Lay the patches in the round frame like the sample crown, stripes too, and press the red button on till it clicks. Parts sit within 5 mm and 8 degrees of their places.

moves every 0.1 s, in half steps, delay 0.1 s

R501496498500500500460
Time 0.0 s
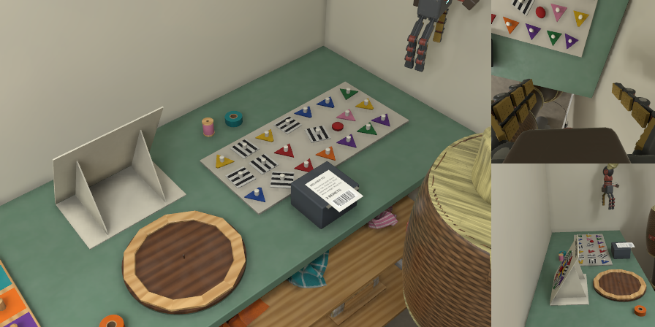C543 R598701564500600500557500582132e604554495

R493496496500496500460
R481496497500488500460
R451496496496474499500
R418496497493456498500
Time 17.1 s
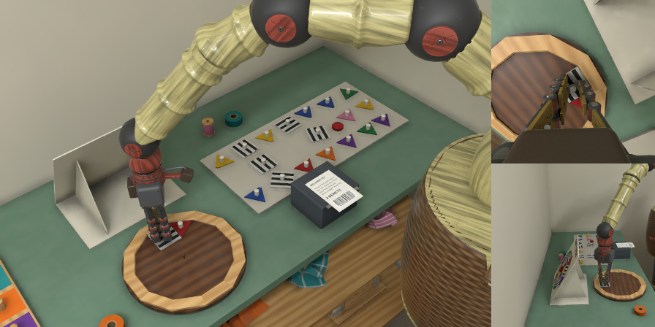C543 R435752473500600500486500599024e510609458

hold
hold
R502484499
R504472501
R512460507
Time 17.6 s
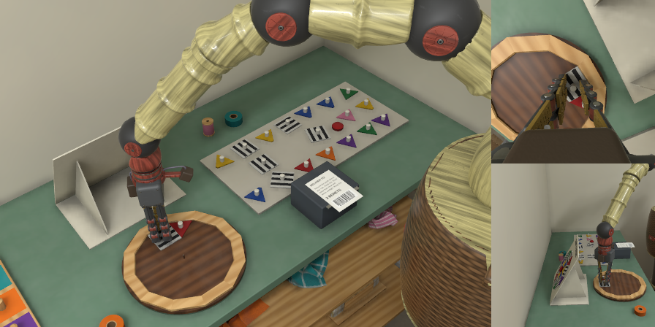C543 R436749473500600500486500599024e510607458

R529456517
R553458538500502500500
R579466556500506500500
R601482569500506500500
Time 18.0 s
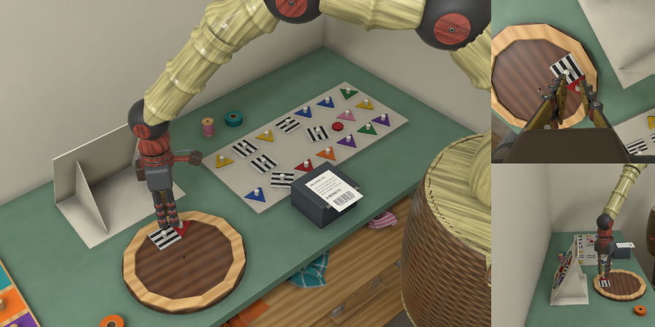C543 R448742482500600500489500599024e517597462

R611490576500506500500
R618498579499506498500
R616496579499506498500
R614498580501506498500
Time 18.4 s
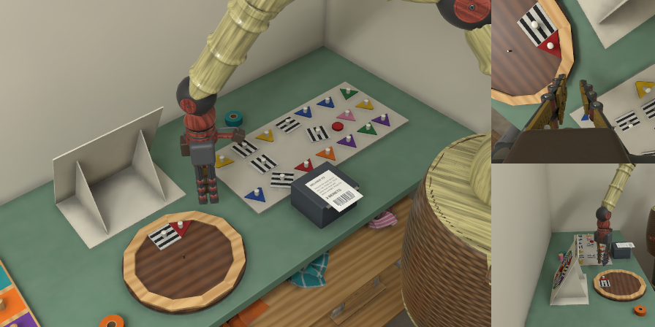C543 R471742498499600500493500600024e527588472

R614496580501506498500
R616498579501506498500
R616496581500506500500
R616498581500506500500
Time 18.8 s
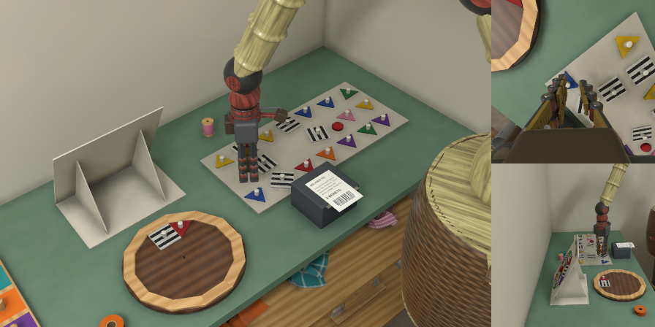C543 R492742513499600500497500600024e539583484

R616498581501506498500
R616498579501506498500
R614498580501504498500
R613496582502506499500
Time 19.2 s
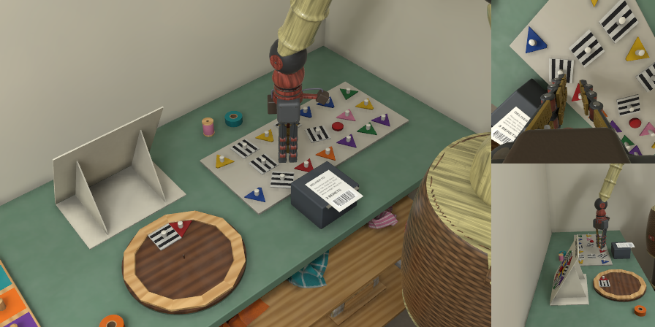C543 R516742530499600499500501600024e552580495

R616498579501506498500
R616498579501506498500
R614500580501506498500
R614506580501506498500
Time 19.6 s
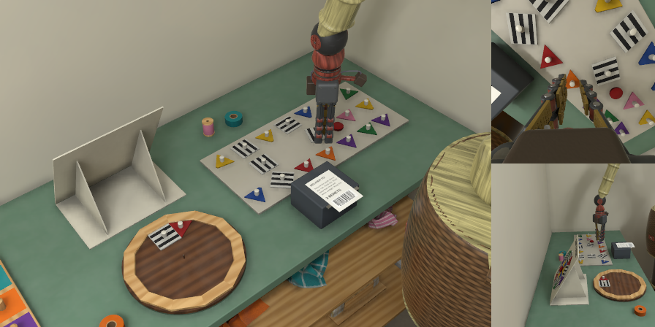C543 R543742549499600499505501600024e567580506

R612510578501506498500
R604516572
R591516563501504498500
R564512545
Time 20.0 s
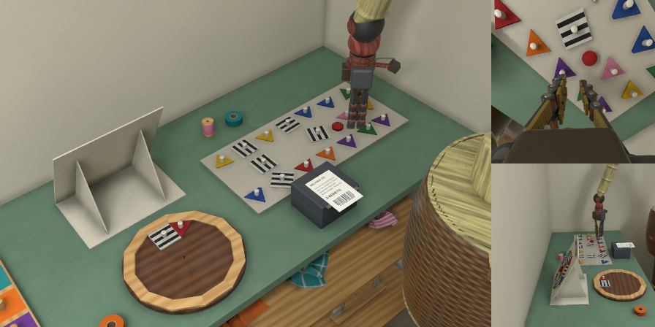C543 R564746563499600499509501600024e580584516

R536506526504502499500
R513502509
hold
hold
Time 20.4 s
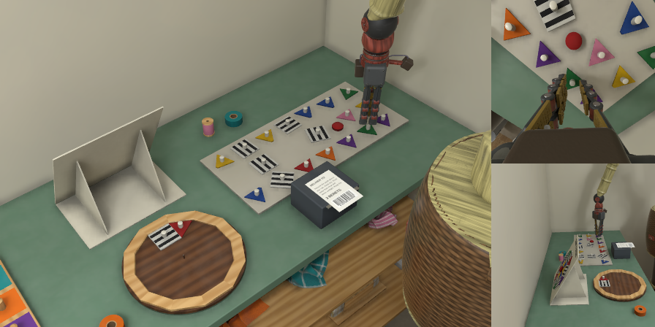C543 R567747566500600500509500600024e583586518

R502496499
R502498499
R501506498
R499516496
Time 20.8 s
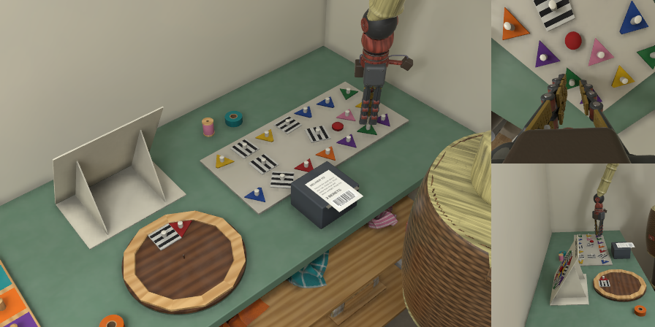C543 R567748566500600500509500600024e583586518

R499524496
R499524498500500500483
R499518498
hold
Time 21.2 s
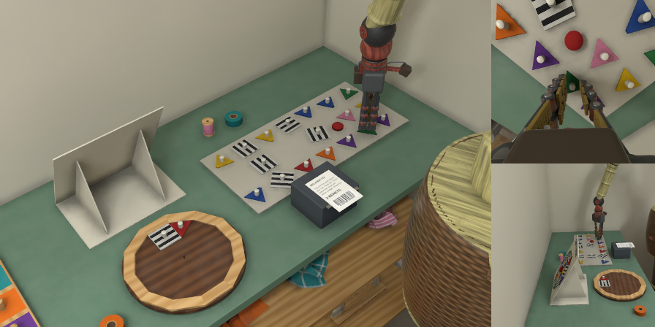C543 R566753566500600500509500600024e582590521

R501500498
R501496498
hold
hold
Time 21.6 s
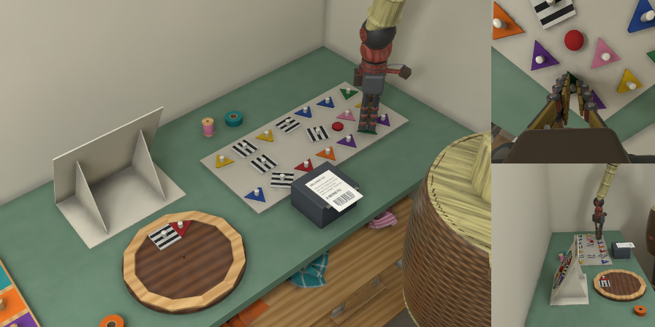C543 R566753566500600500509500600012e582591521

hold
hold
R499496496500500500504
hold
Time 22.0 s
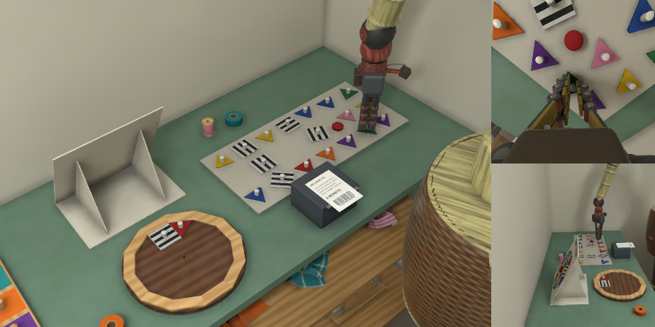C543 R566753566500600500509500600011e582591521

R498496494
R498496494
hold
hold
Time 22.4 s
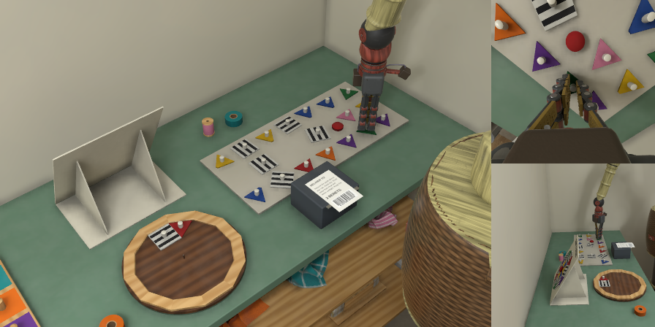C543 R566753565500600500509500600011e582591520

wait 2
R499484498
R499472496
R491458490
R478454479500498500500
